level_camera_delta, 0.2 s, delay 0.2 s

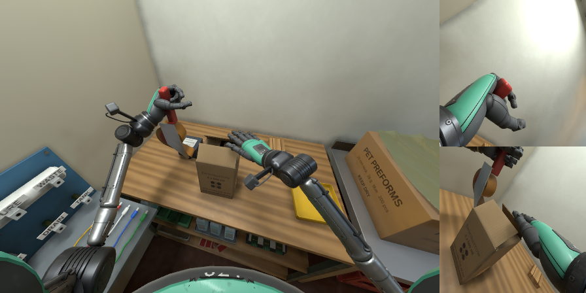R 80 397 347, -18 92 36, -40 -40 82, 30, tips 56 104 74, 27 144 97, 4 154 102, -18 145 98, -40 123 85. L -108 197 462, 97 -20 13, 19 35 -92, 21, tips 14 1 124, 19 -32 105, 6 -38 66, -10 -33 64, -20 -32 62. Base. Head 1 43. Camera 650, 0 69 73, 100 0 0

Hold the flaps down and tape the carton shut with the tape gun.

R500499500500500500499t500500500m501500500r500500499l500500500 L504500502498501500501t500500500i500500499m501498496r500501499l501499498 B500500500 E501499
